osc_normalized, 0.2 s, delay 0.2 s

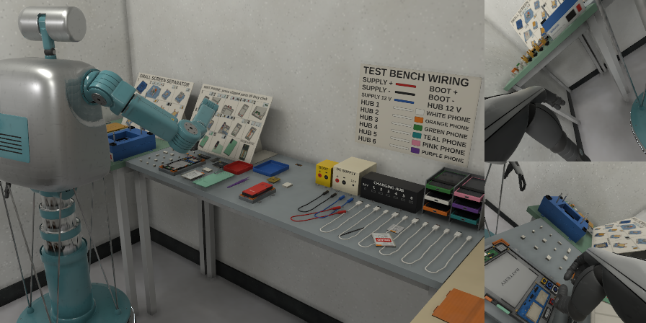R 492 -272 847, -5 -1 -100, 30 95 -2, 4, tips 17 33 106, 18 61 108, 6 44 74. L 80 305 720, 0 0 -100, -100 -1 0, 96, tips 15 12 123, 21 -106 124, 4 -106 125. Base. Camera -1157 -1361 1543, 83 42 -36, 45 -89 -1

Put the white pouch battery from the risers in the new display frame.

[0.000, 0.000, 0.000, 0.000, 0.000, 0.000, -0.30, -0.012, -0.180, 0.073, 0.010, 0.186, 0.044, -0.018, 0.228, 0.242, 0.000, 0.000, 0.000, 0.000, 0.000, 0.000, -1.00, 0.000, 0.000, 0.000, 0.000, 0.000, 0.000, 0.000, 0.000, 0.000, 0.000, 0.000, 0.000]
